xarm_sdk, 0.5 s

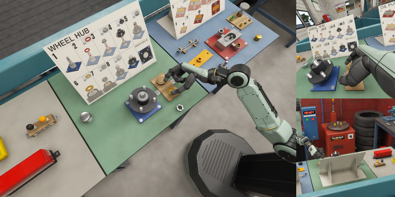R 621 -20 97, 45 62 -64, 81 -59 0, 31, tips 19 21 149, 19 91 150, 8 52 90, -13 49 80. Camera 555 319 709, 18 -35 -92, -87 -49 1
arm.set_servo_cartesian([621.4, -19.7, 96.5, -179.8, -49.9, 53.7])
arm.set_gripper_position(232)
arm.move_thumb(19.5, 21.1, 148.7)
arm.move_index(19.4, 90.8, 150.0)
arm.move_middle(8.3, 52.4, 89.7)
arm.move_ring(-13.2, 48.5, 79.6)

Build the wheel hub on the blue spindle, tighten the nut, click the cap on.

arm.set_servo_cartesian([589.7, -64.4, 54.3, -179.4, -53.5, 51.6])
arm.set_gripper_position(227)
arm.move_thumb(19.6, 21.6, 148.9)
arm.move_index(19.4, 89.9, 150.0)
arm.move_middle(8.3, 52.3, 90.0)
arm.move_ring(-13.2, 48.5, 79.3)
